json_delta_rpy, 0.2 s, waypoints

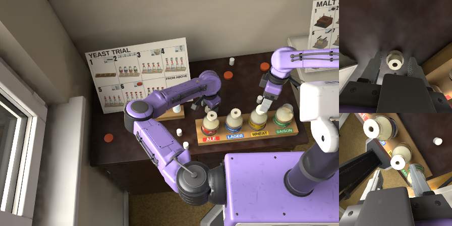R 415 -17 209, -18 15 -97, 91 -34 -22, 60. L 501 185 19, 0 0 -100, -82 -58 0, 58. Base. Camera -134 226 1193, 46 10 -88, 1 -99 -11

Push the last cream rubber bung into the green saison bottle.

{"right": {"position": {"x": 7.2, "y": -19.1, "z": 12.9}, "rotation": {"roll": 5.9, "pitch": 12.3, "yaw": -10.4}, "grip": 0.60}, "left": {"position": {"x": 0.1, "y": 0.1, "z": -5.2}, "grip": 0.19}}
